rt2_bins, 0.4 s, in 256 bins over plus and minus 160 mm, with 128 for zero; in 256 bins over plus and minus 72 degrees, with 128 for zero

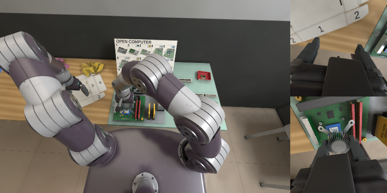R 326 131 108, -1 -1 -100, 0 -100 1, 53. L 369 426 152, 1 0 -100, 0 -100 0, 94. Base. Camera 8 7 807, 48 2 -88, 5 -100 0

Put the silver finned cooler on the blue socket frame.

0 126 137 108 128 128 128 139 128 128 128 128 128 128 0 128 128 128
